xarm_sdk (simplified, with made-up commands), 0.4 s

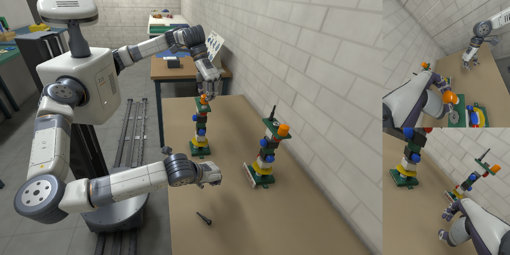R 594 -298 91, 8 15 -99, 73 66 16, 27, tips 15 26 124, 24 68 125, 7 68 125, -10 40 66, -21 39 60. L 562 -67 319, 0 1 -100, -68 73 1, 24, tips 14 -26 124, 24 -66 125, 6 -65 125, -10 -43 56, -22 -41 51. Base. Camera 576 -763 669, -8 81 -59, 99 11 3
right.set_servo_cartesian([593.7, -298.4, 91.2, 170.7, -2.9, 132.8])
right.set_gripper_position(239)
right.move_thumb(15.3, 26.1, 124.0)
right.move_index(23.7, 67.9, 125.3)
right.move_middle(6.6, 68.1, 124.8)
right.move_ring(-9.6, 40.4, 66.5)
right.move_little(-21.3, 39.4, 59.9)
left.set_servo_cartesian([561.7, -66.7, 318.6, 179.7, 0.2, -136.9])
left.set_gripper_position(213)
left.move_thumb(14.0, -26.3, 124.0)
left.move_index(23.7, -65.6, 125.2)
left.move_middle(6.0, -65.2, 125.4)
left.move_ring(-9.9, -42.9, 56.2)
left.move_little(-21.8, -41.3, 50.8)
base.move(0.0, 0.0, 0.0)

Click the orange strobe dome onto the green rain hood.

right.set_servo_cartesian([597.6, -342.1, 81.3, 174.2, 14.9, 136.5])
right.set_gripper_position(240)
right.move_thumb(15.4, 25.8, 124.1)
right.move_middle(6.6, 68.3, 124.8)
right.move_ring(-9.6, 40.4, 66.6)
right.move_little(-21.2, 39.4, 60.0)
left.set_servo_cartesian([561.8, -66.9, 309.6, 180.1, 0.1, -136.5])
left.set_gripper_position(80)
left.move_thumb(15.8, -46.2, 118.1)
left.move_index(22.0, -54.6, 122.1)
left.move_middle(6.2, -55.8, 121.4)
left.move_ring(-10.0, -43.1, 56.1)
left.move_little(-21.4, -41.3, 50.8)
